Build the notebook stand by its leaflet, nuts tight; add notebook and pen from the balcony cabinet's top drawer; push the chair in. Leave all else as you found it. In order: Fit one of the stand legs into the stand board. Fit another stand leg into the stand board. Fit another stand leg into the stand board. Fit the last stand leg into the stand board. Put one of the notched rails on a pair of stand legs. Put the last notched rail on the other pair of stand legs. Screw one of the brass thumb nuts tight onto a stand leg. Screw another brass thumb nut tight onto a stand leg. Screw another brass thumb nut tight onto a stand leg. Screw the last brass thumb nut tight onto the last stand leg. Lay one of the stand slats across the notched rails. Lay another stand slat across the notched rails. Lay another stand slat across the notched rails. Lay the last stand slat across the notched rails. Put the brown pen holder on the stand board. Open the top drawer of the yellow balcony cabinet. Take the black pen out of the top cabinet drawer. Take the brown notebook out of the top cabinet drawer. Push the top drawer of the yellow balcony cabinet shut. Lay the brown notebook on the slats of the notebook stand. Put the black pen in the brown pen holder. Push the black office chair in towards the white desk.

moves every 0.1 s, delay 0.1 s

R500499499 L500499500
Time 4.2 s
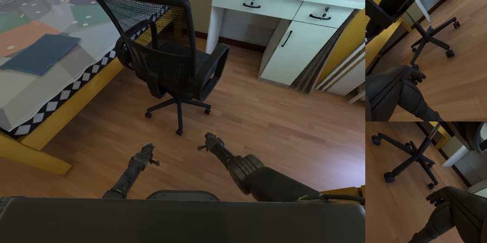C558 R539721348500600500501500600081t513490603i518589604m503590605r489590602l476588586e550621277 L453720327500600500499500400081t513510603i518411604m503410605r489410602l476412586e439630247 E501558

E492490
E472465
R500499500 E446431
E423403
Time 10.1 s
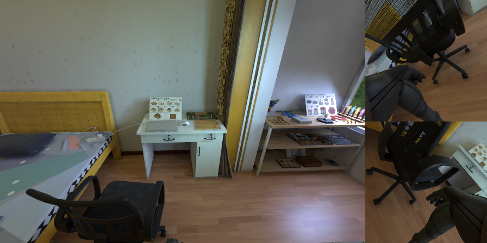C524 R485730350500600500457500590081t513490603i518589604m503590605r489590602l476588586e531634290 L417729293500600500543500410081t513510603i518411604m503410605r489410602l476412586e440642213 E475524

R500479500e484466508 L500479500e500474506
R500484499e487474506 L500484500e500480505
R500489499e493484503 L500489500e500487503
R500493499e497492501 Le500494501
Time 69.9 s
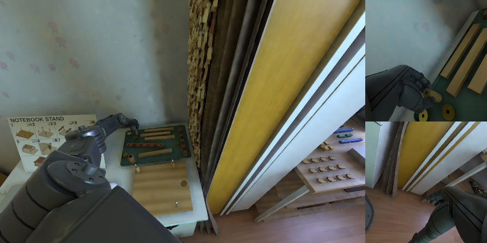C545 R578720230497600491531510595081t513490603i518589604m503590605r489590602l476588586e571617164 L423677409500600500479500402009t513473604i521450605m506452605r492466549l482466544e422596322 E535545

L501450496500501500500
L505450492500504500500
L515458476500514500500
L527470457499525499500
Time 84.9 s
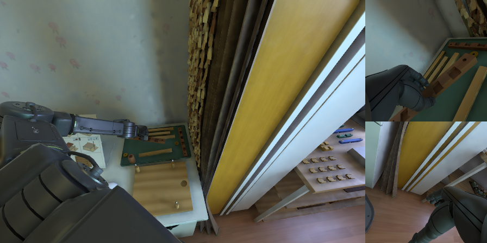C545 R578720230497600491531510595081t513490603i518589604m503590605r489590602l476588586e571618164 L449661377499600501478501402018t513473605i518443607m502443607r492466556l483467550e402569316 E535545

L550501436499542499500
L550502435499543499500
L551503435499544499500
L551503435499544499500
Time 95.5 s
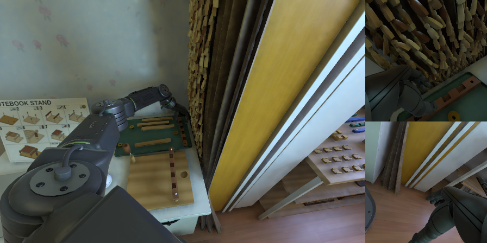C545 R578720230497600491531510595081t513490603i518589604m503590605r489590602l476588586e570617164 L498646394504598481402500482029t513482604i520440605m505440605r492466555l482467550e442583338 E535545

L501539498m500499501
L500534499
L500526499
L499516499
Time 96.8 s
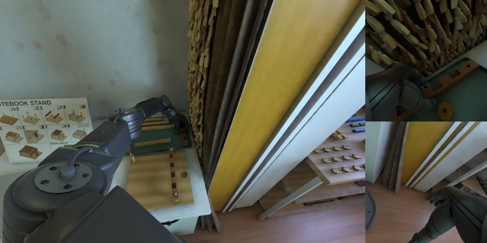C545 R578720230497600491531510595081t513490603i518589604m503590605r489590602l476588586e570617164 L499661394503598481402500482020t513476605i518443606m503443606r492466555l482467550e452590336 E535545

Lt500492499i500503500m500504500
Lt501490498i500503500m500505499
Lt500491498
Lt500493498i500504500
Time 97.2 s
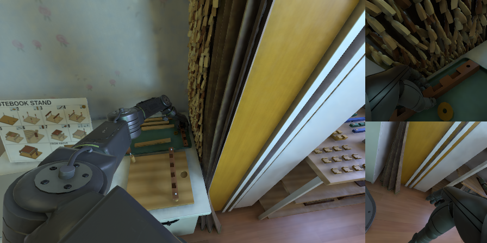C545 R578720230497600491531510595081t513490603i518589604m503590605r489590602l476588586e570617164 L499660394504598481402500482018t513474605i518443606m503444607r492466555l482467550e452590337 E535545

Lt499495499
hold
hold
L499488499
L499475499
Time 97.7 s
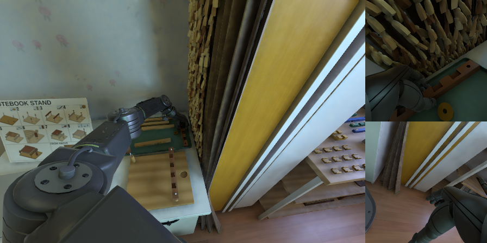C545 R578720230497600491531510595081t513490603i518589604m503590605r489590602l476588586e570617164 L499660394504598481402500482019t513475605i518444607m503444607r492466555l482467550e452590337 E535545

L499462499t499498499
L500455498t499498498e474477505
L500452498t499498498
L498452495t499496498
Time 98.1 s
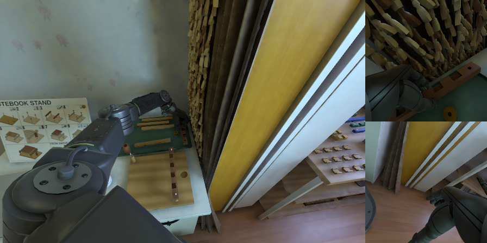C545 R578720230497600491531510595081t513490603i518589604m503590605r489590602l476588586e570617164 L498651394503598481402500482019t512477605i518445606m503445606r492466555l482467550e445586337 E535545

L488457483t500492497m500504499
L477466468t500489497i500503499
L464478452499501500500
L456489440
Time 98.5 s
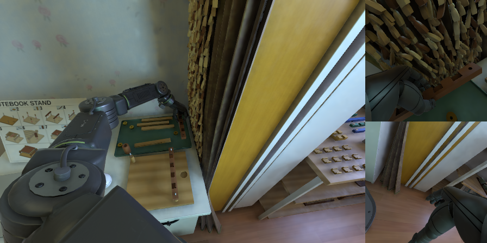C545 R578720230497600491531510595081t513490603i518589604m503590605r489590602l476588586e570617164 L496638391503598481402500482018t512476604i518445606m503445607r492466555l482467550e433579336 E535545

L452497434499502500500t499497501
L451501431
L451502430t499497501
L450502430t500493500
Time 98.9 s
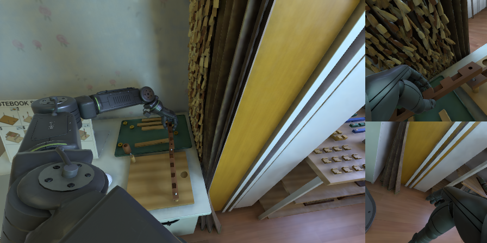C545 R578720230497600491531510595081t513490603i518589604m503590605r489590602l476588586e571617164 L482636372503598482401499483019t511477605i518446606m503446607r492466555l482467550e412571325 E535545

L450502430499502499500t501489499
L450502430t501487497i500503500e467453458
L450502431
L450502432499501500500
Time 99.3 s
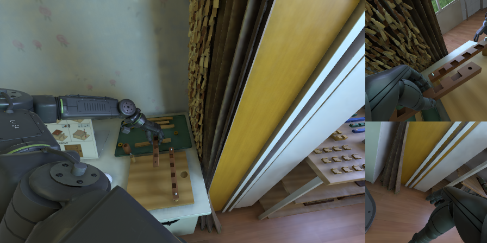C545 R578720230497600491531510595081t513490603i518589604m503590605r489590602l476588586e571617164 L467637351503598482401500485018t511476606i518445606m503445607r492466555l482467550e398556313 E535545

L451502433
L454501437499501500500
L462501447
L470501458
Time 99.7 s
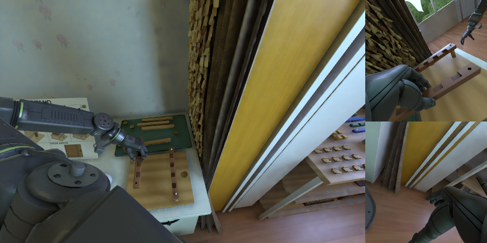C545 R578720231497600491531510595081t513490603i518589604m503590605r489590602l476588586e571617164 L452637330503598482401500485018t512475606i518445607m503444607r492466555l482467550e392543299 E535545

L481501474
hold
hold
L499500498
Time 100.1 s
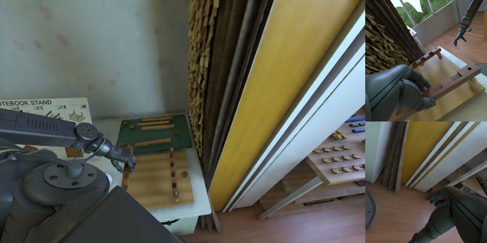C545 R578720231497600491531510595081t513490603i518589604m503590605r489590602l476588586e571617164 L445637320503598481401500486018t512475606i518445607m503444607r492466555l482467550e389539291 E535545

L500500499
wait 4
L500500500
hold
hold
hold
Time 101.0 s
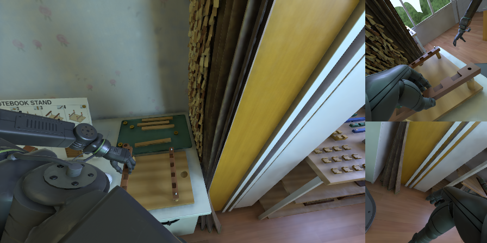C545 R578720231497600491531510595081t513490603i518589604m503590605r489590602l476588586e571617164 L444638319503598481401500486018t512475606i518445607m503444607r492466555l482467550e389539290 E535545

L501499500497500499500
L502498501495499498500
hold
L501499501497499499500
hold
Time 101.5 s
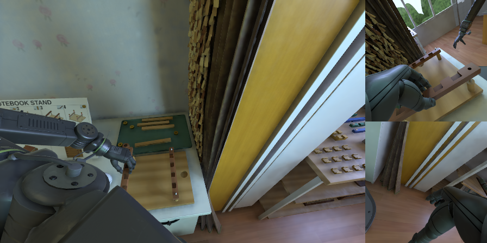C545 R578720231497600491531510595081t513490603i518589604m503590605r489590602l476588586e571617164 L445637320505597477401501485018t512475606i518445607m503444607r492466555l482467550e389540291 E535545

hold
hold
L500502499500499500500
L500504499
L500506499
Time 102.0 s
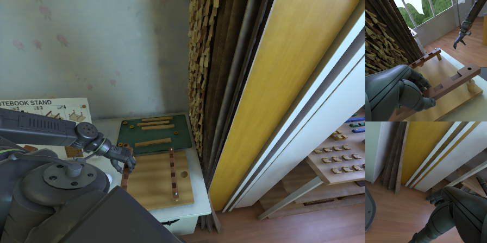C545 R578720231497600491531510595081t513490603i518589604m503590605r489590602l476588586e571617164 L444638320505597476401501485018t512475606i518445607m503444607r492466555l482467550e389540291 E535545

L500507499
L500508499
L501507500
L501505500
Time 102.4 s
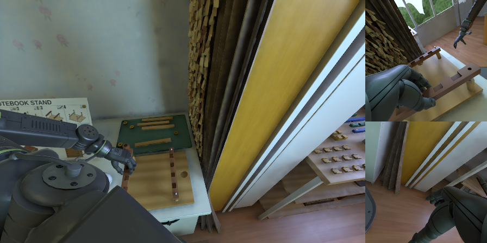C545 R578720231497600491531510595081t513490603i518589604m503590605r489590602l476588586e571617164 L444640319505597476401501484018t512475606i518445607m503444607r492466555l482467550e389542292 E535545

Lt499498498
Lt499500498
Lt499501498
Lt500497497
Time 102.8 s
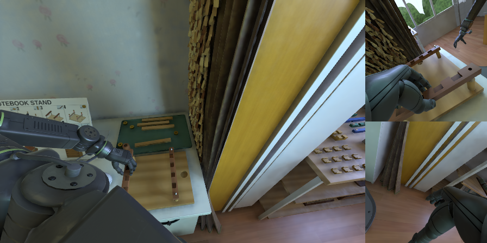C545 R578720231497600491531510595081t513490603i518589604m503590605r489590602l476588586e571617164 L445641320505597476401501484019t511477605i518446607m503445607r492466555l482467550e389543293 E535545

Lt501493498
L499500499t501489498
L499504499
L499508499
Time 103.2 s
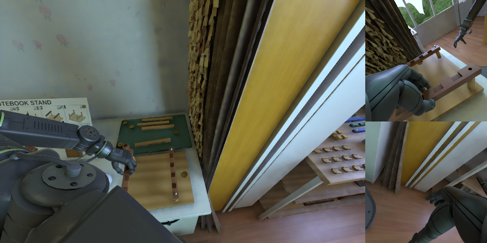C545 R578720231497600491531510595081t513490603i518589604m503590605r489590602l476588586e571617164 L444641320505597476401501484018t511476604i518446607m503445607r492466555l482467550e389543293 E535545

L500511500
L500512500t500492498i500505499m500505498
L500511500
L500509499
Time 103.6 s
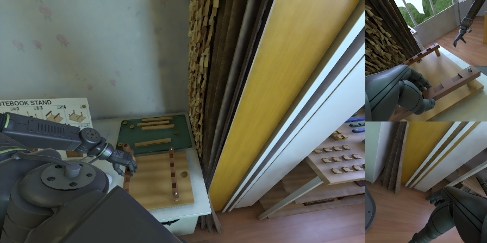C545 R578720231497600491531510595081t513490603i518589604m503590605r489590602l476588586e571617164 L444645320505597476401501484018t511475604i519445607m503445607r492466555l482467550e390545295 E535545

Lt501492498
hold
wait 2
Lt499509500i500496500m500496500
hold
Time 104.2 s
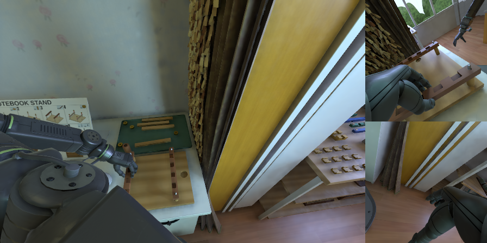C545 R578720231497600491531510595081t513490603i518589604m503590605r489590602l476588586e571617164 L444646320505597476401501484018t511475604i519445607m503445606r492466555l482467550e390546296 E535545

Lt499510500m500497499
L500500500t499504500i500497500m500496500
Lt500499500i499497499m500498499
L501500500i499497499
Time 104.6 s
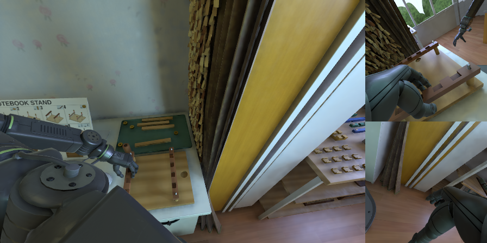C545 R578720231497600491531510595081t513490603i518589604m503590605r489590602l476588586e571617164 L444647319505597476401501484031t510485604i519441607m503441606r492466555l482467550e390546296 E535545

Lm501500499
Li500500499
hold
Lm500499500
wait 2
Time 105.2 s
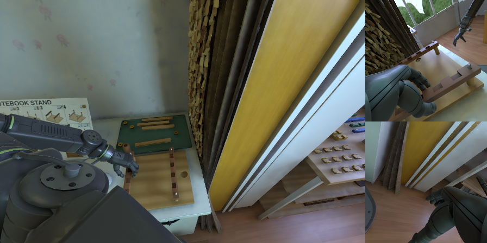C545 R578720231497600491531510595081t513490603i518589604m503590605r489590602l476588586e571617164 L444647320505597476401501484031t510482604i518439605m503439605r492466555l482467550e390546296 E535545

R501498500e500497501 L500497500e500498499
R501491500e500491501 L500491500e500491499
R500482500e501482500 L500481500e500482499
R500473500e502474498 L500472499e500474498
R500467499e502470497 L500467499e499469497
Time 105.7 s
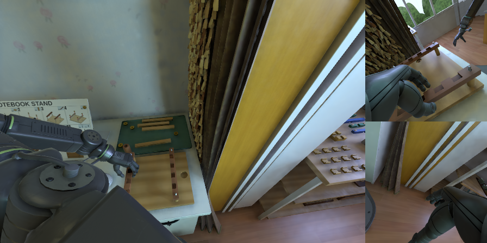C545 R578720231497600491531510595081t513490603i518589604m503590605r489590602l476588586e571617164 L444647320505597476401501484031t510482604i518439605m503439605r492466555l482467550e390546296 E535545

R500467499e501469498 L501467499e500469498
R500471499e500471500 L501471499e500471500
R500479500e498477504 L501479499e501477503
Le501486504
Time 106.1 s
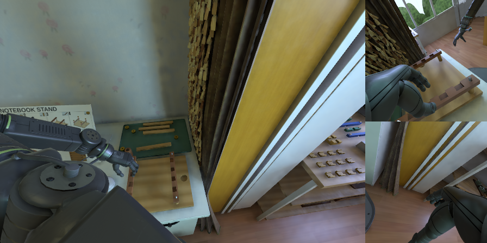C545 R578718231497600491531510595081t513490603i518589604m503590605r489590602l476588586e571617164 L444645320505597476401501484031t510482604i518439605m503439605r492466555l482467550e390545295 E535545

hold
L500498500
hold
hold
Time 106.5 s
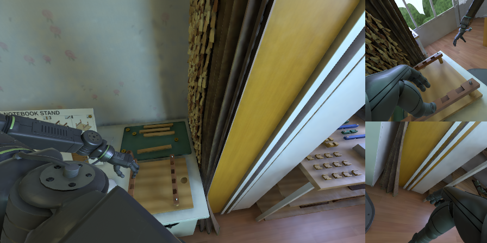C545 R578720231497600491531510595081t513490603i518589604m503590605r489590602l476588586e571618164 L444647319505597476401501484031t510482604i518439605m503439605r492466555l482467550e390547296 E535545

hold
L497500513501494500500t502502500i502498500m502498500
L493500528502487501500
L488501548504479503500e498510498
L485502562505473504500e498513500
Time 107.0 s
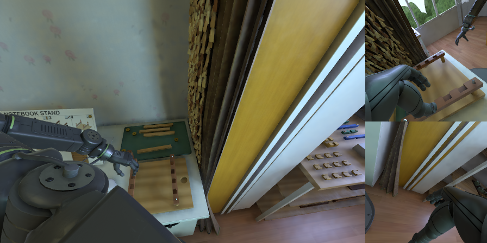C545 R578720231497600491531510595081t513490603i518589604m503590605r489590602l476588586e571617164 L444647323506597477402501479033t512484604i519438605m505437605r492466555l482467550e390547296 E535545

L482503573505468505500
L481504578505466506500
L480504581506465506500
L481503583506464506500
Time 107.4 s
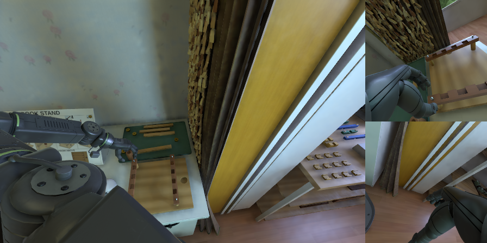C545 R578720231497600491531510595081t513490603i518589604m503590605r489590602l476588586e571618165 L438648343507598483413498451035t512484604i520437605m505437605r492466555l482467550e390551298 E535545

L480503583507464506500
L481503580507465506500
L484503569506469505500
L487502557505474504500
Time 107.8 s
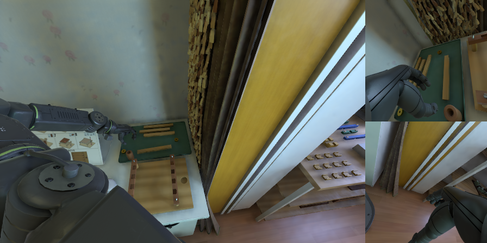C545 R578720231497600491531510595081t513490603i518589604m503590605r489590602l476588586e571618164 L432650369506599491438496422035t512484604i520437605m505437605r492466555l482467550e394554307 E535545

L489502548505479503500
L489503544504480504500
L488508547504479504500
L487515549504478504500
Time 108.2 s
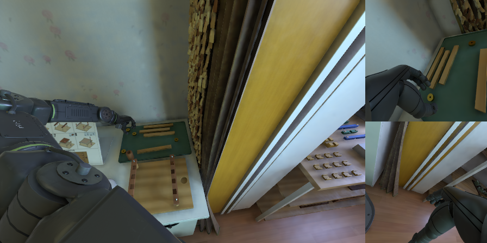C545 R578720231497600491531510595081t513490603i518589604m503590605r489590602l476588586e571618164 L428651386504600496460498409035t512484604i520437605m505437605r492466555l482467550e399559313 E535545

L490523539504483503500
L493529524503489503500
L497523510
L498514503
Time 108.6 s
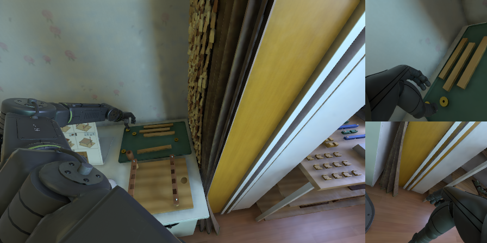C545 R578720230497600491531510595081t513490603i518589604m503590605r489590602l476588586e571618164 L425657399501600499478499402035t512484604i520437605m505437605r492466555l482467550e404569318 E535545

L499505500
hold
hold
hold
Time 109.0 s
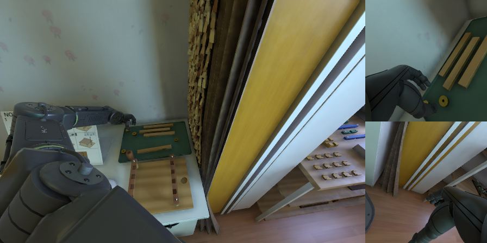C545 R578720231497600491531510595081t513490603i518589604m503590605r489590602l476588586e571618164 L424660400500600500480500402035t512484604i520437605m505437605r492466555l482467550e406572320 E535545

L500512499
L501524499
L501535499
L501538500
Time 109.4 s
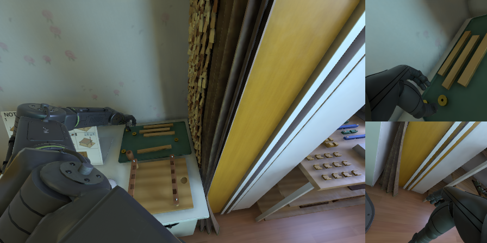C545 R578720231497600491531510595081t513490603i518589604m503590605r489590602l476588586e571618164 L424663400500600500480500402035t512484604i520437605m505437605r492466555l482467550e407574320 E535545

L500534499
L500526499
L499516499501500500500
hold
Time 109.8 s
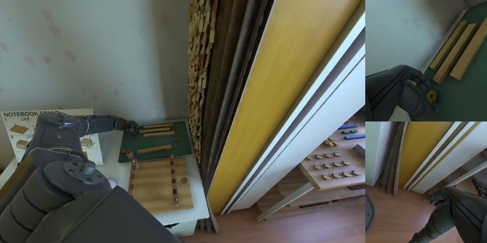C545 R578720230497600491531510595081t513490603i518589604m503590605r489590602l476588586e571618164 L424674400500600500479500402035t512484604i520437605m505437605r492466555l482467550e411583321 E535545

hold
hold
hold
L500499499
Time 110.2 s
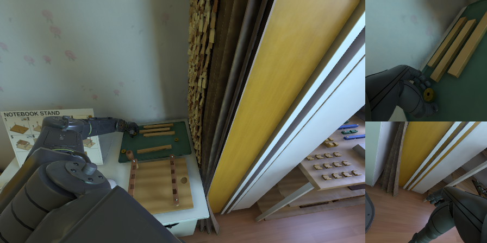C545 R578720230497600491531510595081t513490603i518589604m503590605r489590602l476588586e571618164 L424676400500600500479500402035t512484604i520437605m505437605r492466555l482467550e413585321 E535545

Lt500498500i500502500m500503500
Lt500496500i500505500m500505500
hold
Lt500496500i500505500m500505500
Lt500497500i500505500m500505500
Li500505500m500505500
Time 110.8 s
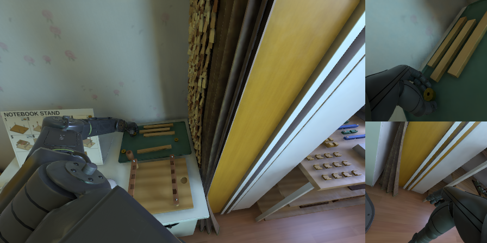C545 R578720231497600491531510595081t513490603i518589604m503590605r489590602l476588586e571618164 L424676400500600500479501402026t512480604i520442605m505442605r492466555l482467550e413585321 E535545

Lt500497500i500505500m500505500
Li500501500m500505500
Lt500501500i500499500m500505500
Lt501497499i499503499m500501499
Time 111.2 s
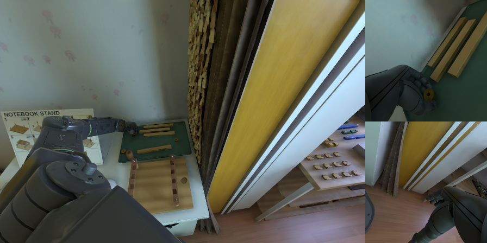C545 R578720230497600491531510595081t513490603i518589604m503590605r489590602l476588586e571618164 L424676400500600501479501402019t512479604i520446606m505447606r492466555l482467550e413585321 E535545

Lt501491498i499506499m500503498r499500498l500500499
Lt501490498l500500498
Lt501489498m500504499r500500497
Lt501489498i499506498m500504498l501500498
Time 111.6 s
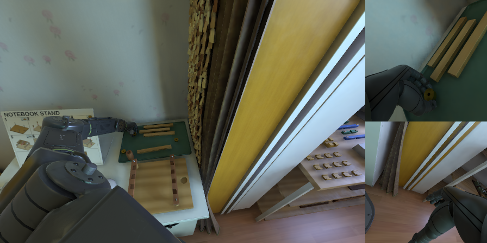C545 R578720231497600491531510595081t513490603i518589604m503590605r489590602l476588586e571618164 L424676400500600500479501402018t512478604i520447606m505448605r491466554l482467549e413585321 E535545

Lt501488497i499508498m500506498r500500498l501500498
Lt501488497r500500498
Lt501487497r500500498l500500498
Lr500500498l500500498
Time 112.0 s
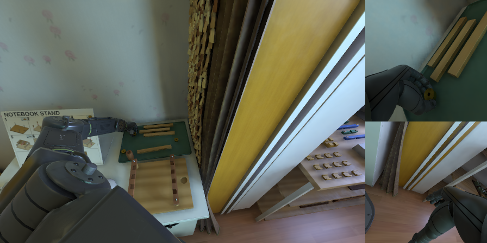C545 R578720231497600491531510595081t513490603i518589604m503590605r489590602l476588586e571618164 L424676400500600501479501402017t512478604i520447606m506449605r492466552l483467547e413585321 E535545

Li499508497r500500498
Lt502486496r500500498l500499498
Lm499506497r500499498
Lt502485496
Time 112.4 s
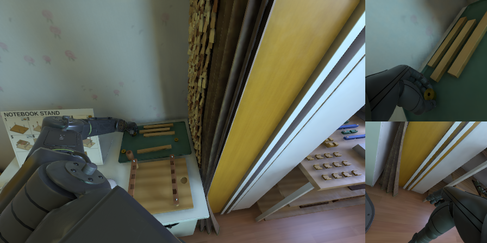C545 R578720231497600491531510595081t513490603i518589604m503590605r489590602l476588586e571618164 L424676400500600501479501402017t512478604i520448605m506449605r492466549l482467545e412585321 E535545

L500499498l500499499
Lr499499499
hold
Lt503484495i498509497l500499499
